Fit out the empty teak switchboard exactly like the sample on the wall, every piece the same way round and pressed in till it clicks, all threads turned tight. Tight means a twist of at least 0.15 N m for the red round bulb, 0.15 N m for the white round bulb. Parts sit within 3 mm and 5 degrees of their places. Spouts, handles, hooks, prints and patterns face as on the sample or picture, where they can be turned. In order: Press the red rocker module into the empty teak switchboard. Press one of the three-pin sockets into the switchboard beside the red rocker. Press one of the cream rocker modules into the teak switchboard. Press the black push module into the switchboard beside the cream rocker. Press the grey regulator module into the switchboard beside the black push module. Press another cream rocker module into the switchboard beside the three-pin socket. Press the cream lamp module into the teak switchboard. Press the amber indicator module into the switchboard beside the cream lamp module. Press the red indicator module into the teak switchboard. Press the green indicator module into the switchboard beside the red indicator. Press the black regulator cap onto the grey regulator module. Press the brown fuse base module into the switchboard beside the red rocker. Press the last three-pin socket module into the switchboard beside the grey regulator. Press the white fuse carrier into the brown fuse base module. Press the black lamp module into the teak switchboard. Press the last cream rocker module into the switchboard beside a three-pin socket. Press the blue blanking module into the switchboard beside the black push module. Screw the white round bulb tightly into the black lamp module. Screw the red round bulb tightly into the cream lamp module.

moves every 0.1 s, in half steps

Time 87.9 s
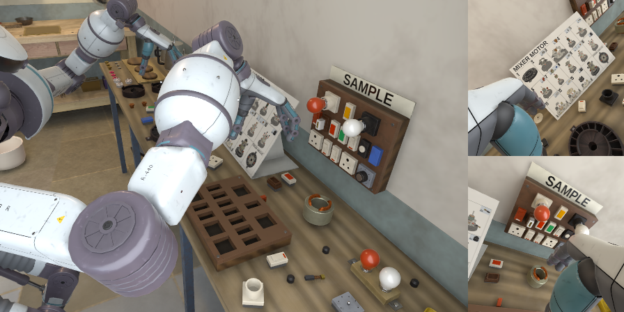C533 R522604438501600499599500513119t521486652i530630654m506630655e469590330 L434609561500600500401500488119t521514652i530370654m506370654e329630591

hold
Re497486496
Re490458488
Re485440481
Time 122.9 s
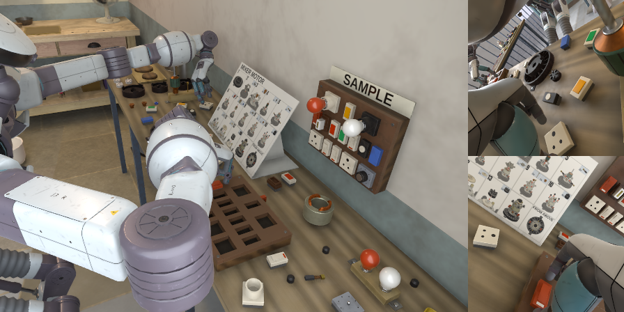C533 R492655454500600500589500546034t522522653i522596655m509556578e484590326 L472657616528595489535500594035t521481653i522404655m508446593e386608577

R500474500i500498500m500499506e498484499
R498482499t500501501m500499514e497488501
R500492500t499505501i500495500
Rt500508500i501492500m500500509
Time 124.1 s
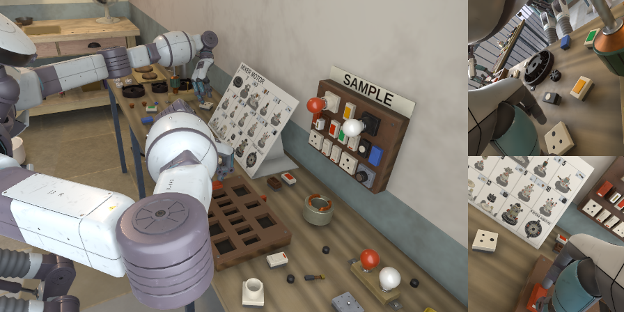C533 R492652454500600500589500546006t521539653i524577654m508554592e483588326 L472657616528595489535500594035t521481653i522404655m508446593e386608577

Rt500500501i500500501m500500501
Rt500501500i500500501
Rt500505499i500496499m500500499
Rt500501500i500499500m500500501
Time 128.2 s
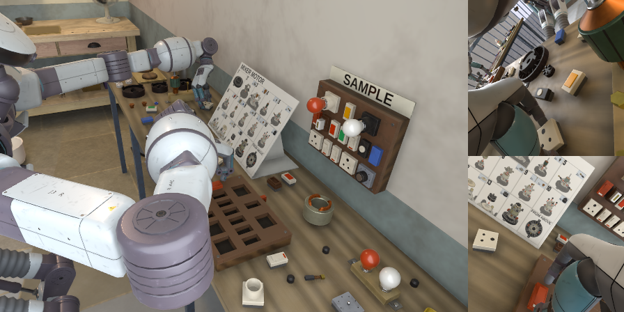C533 R492652454500600500589500546021t521529654i522587655m509554593e483588326 L472664616528595489535500594027t521476653i523411655m508446593e386612576

R504484495500492500500t500492500i499508500 L501476498500498500500t501486497i501512497m500501496
R512482483502478501500t500491500i499508500 L502448490500496500500i501513497e477476512
R517490471502462501500 L502424477500490500500t501485497i502515497m500500496
R525496459503450499500 L501424452500482500500m500500496
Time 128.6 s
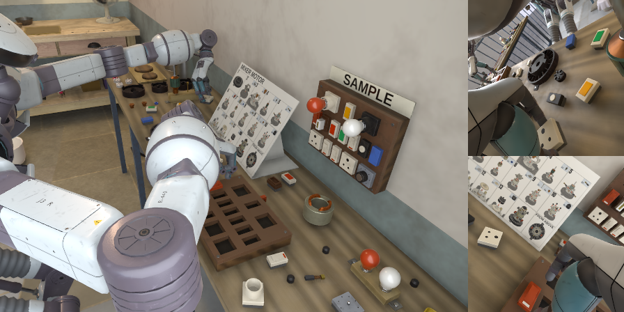C533 R495650450500600500579500562034t521520654i521595655m509554593e480589319 L472653613528596491530500595024t522474653i522412655m509446588e382608579

R528498456503442499500 L500440430501474498500m500500496
R531500455502438501500 L501466415498466499500m500500496
R532500457502436501500e459494445 L501484404498462499500e400518532
R533500456502438501500 L503496394496460498500m500500496e405516526
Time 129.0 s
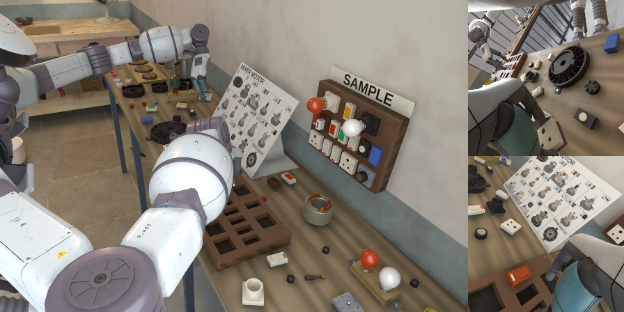C533 R501650441500600500545500589035t521520654i521596655m509554593e471592305 L473647596529596500507498600024t522474653i523412655m509446583e364610586

R533498456503440499500 L500500391497458497500e411514522
R531500455502440501500 L501498389495458496500m500499497e425512517
R533500456500438500500 L503500390497458497500e438510512
R534500454500434500500e504524502 L505502386496456498500e446502509
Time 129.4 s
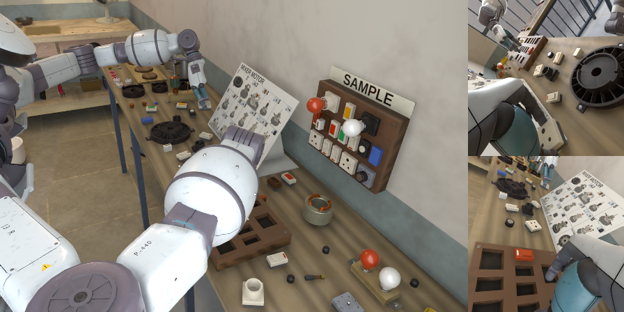C533 R507649432501600500503500600035t521520654i521596655m509554593e467593301 L473646574528596509477498597025t522474653i523412655m509445580e349611590

R535502452500432500500e512522512 L504502382496454498500m500499498e456496506
R534502447499428502500e519516522 L504500373497452497500e467492505
R538500445497424501500e527506534 L506498365497448497500e486490502
R538500445497424501500e532504541 L506498363497448497500e504488500
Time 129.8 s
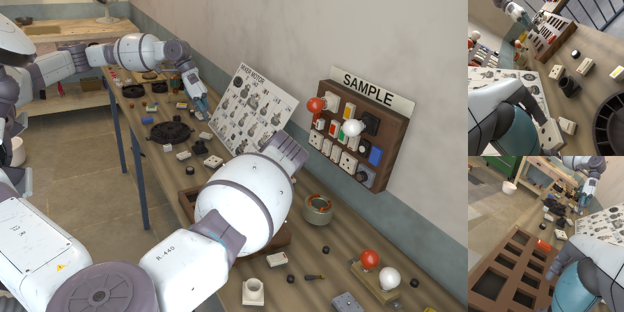C533 R513649423501600501460499592035t521520654i521596655m509554593e470596304 L474647552524596516449498586025t522474653i523412655m509444578e343610591

R537502446497426501500e534502546 L507500365497450497500e521486498
R536502448497426501500e535500549 L506500369497450497500e540492494
R536502448496424498500e536498553 L507500367499450497500e564516489
R536502448496424498500e535496555 L507498365499450497500e593524478
